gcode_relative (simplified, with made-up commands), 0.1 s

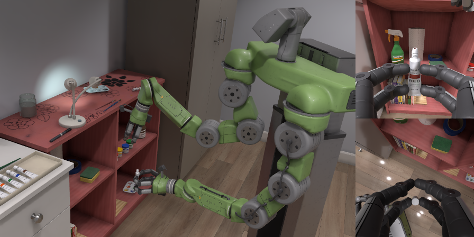R 419 -445 748, 28 -10 -95, -30 -96 1, 0, tips 18 -6 146, 18 7 146, -18 13 147, -18 -12 147. L 422 -311 624, 72 -68 -11, -68 -73 0, 12, tips 18 14 130, 18 -14 131, -18 -16 130, -18 16 129. Camera 832 1010 1534, -36 -84 -41, -93 36 9

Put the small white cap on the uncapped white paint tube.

T1 G91 G1 X2.5 Y25.2 Z-6.6 A0.1 B0.0 C2.5 S0.0
T2 G91 G1 X0.0 Y0.0 Z0.0 A0.0 B0.0 C0.0 S0.0
T2 M100 (ring) 0.0 0.1 1.0
